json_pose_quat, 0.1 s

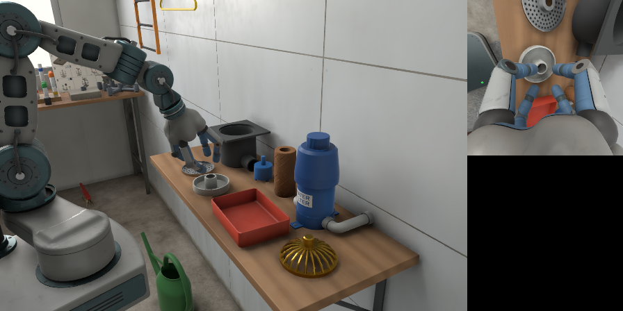R 444 95 93, 43 -4 -90, 52 -80 29, 45, tips 0 -32 158, 32 0 158, 0 32 158, -32 0 158. Base. Camera -103 -670 484, 60 70 -38, 75 -66 -4
{"arm": {"position": [0.444, 0.095, 0.093], "rotation": [0.088, 0.928, 0.300, 0.204], "gripper": 0.045, "thumb": [0.000, -0.032, 0.158], "index": [0.032, 0.000, 0.158], "middle": [0.000, 0.032, 0.158], "ring": [-0.032, 0.000, 0.158]}, "base": [0.000, 0.000, 0.000]}

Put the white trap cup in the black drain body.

{"arm": {"position": [0.451, 0.095, 0.082], "rotation": [0.060, 0.940, 0.304, 0.140], "gripper": 0.044}}
